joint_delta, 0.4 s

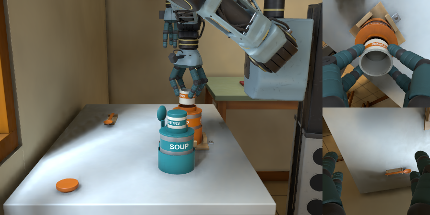R joints -22 135 46 109 134 -89 -44, 397 -211 297, 0 0 -100, 0 100 0, 112, tips 19 -66 131, 19 66 131, -19 66 131, -19 -66 131. L joints 130 36 -110 133 -63 73 61, 299 82 169, 0 0 -100, 89 -45 0, 31, tips 19 24 130, 19 -24 131, -19 -24 131, -19 23 130. Torso joints 672. Base. Camera 163 1139 396, 20 -95 -25, -98 -20 0

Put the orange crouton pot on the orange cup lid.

L480489477509463474517486t500488497i500519493m500519493r500481493 B500500500
